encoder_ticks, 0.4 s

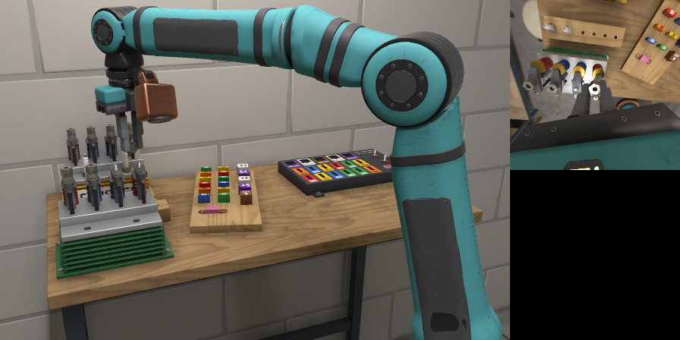R joints -30 9 82 0 90 -162, 655 343 216, 0 -1 -100, 20 -98 1, 18. Base. Camera -335 613 531, 82 -46 -35, -49 -87 0
1705,2147,2977,2044,3067,210,18,0,0,2048

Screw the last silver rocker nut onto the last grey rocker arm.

1663,2152,2977,2049,3060,174,0,0,0,2048
